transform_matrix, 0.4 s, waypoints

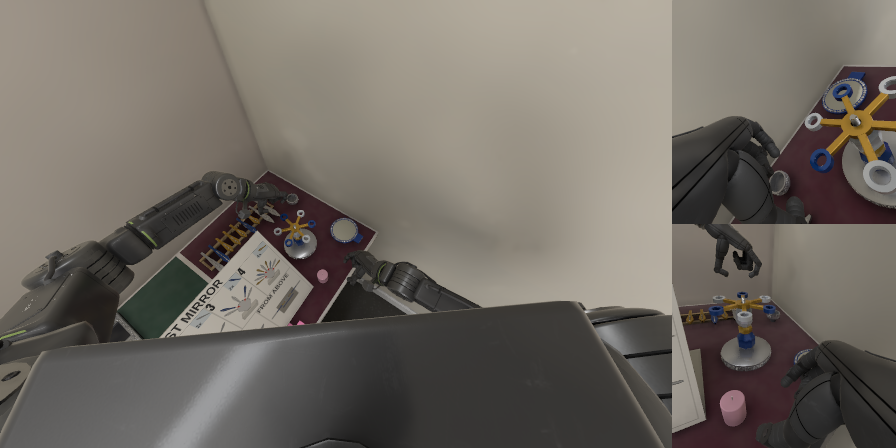R 322 -59 122, -6 56 -82, 99 10 0, 28, tips 13 11 105, 12 67 106, 6 36 63, -9 34 56, -18 33 50. L 536 159 164, 0 -1 -100, -54 84 -1, 29, tips 13 -11 91, 13 -68 92, 6 -37 62, -8 -34 56, -18 -33 50. Base. Head -5 61. Camera 118 -5 781, 48 -4 -87, -9 -100 0
right matrix: -0.082 0.995 -0.058 0.322 0.820 0.100 0.563 -0.059 0.566 -0.002 -0.825 0.122; gripper: 0.028; thumb: 0.013 0.011 0.105; index: 0.012 0.067 0.106; middle: 0.006 0.036 0.063; ring: -0.009 0.034 0.056; little: -0.018 0.033 0.050
left matrix: -0.840 -0.542 -0.004 0.536 -0.542 0.840 -0.011 0.159 0.010 -0.007 -1.000 0.164; gripper: 0.029; thumb: 0.013 -0.011 0.091; index: 0.013 -0.068 0.092; middle: 0.006 -0.037 0.062; ring: -0.008 -0.034 0.056; little: -0.018 -0.033 0.050
base: 0.000 0.000 0.000
head: -0.086 1.064

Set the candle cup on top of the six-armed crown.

right thumb: 0.013 0.012 0.105; middle: 0.006 0.037 0.062; ring: -0.009 0.034 0.055
left matrix: -0.474 -0.881 0.006 0.563 -0.881 0.474 -0.004 0.186 0.000 -0.008 -1.000 0.164; index: 0.013 -0.069 0.091; little: -0.017 -0.033 0.049
